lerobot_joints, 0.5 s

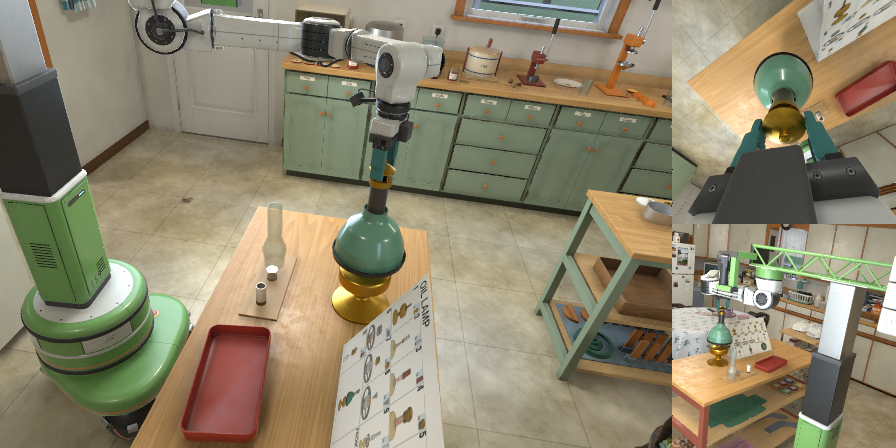R joints -13 89 84 67 -86 -95 -29, 875 -229 411, 0 0 -100, -40 -91 0, 56. Torso joints 610. Base. Camera 782 -1097 840, 0 83 -56, 99 6 9
{"j1.pos": -13.5, "j2.pos": 88.7, "j3.pos": 83.6, "j4.pos": 67.0, "j5.pos": -86.3, "j6.pos": -95.2, "j7.pos": -29.4, "grip.pos": 60, "t1.pos": 609.6, "forward.pos": 0.0, "left.pos": 0.0, "turn_left.pos": 0.0}

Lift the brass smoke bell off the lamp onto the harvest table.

{"j1.pos": -15.0, "j2.pos": 92.7, "j3.pos": 80.3, "j4.pos": 67.7, "j5.pos": -88.8, "j6.pos": -99.8, "j7.pos": -29.0, "grip.pos": 54, "t1.pos": 609.5, "forward.pos": 0.2, "left.pos": 0.1, "turn_left.pos": 0.0}
